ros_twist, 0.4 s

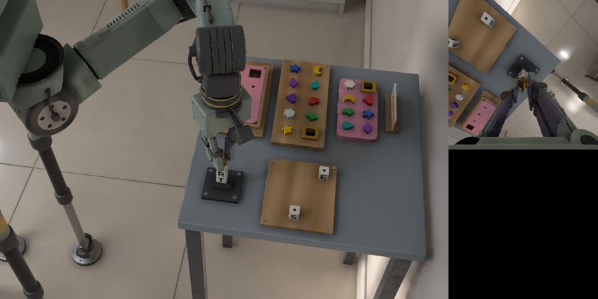R 589 -106 921, 0 0 -100, -82 -57 0, 16. Camera 670 -766 1781, -7 61 -79, 99 11 -1

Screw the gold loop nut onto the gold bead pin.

twist: {linear: {x: 0.000, y: 0.001, z: 0.000}, angular: {x: 0.00, y: 0.00, z: -0.01}}
gripper: {position: 0.026}
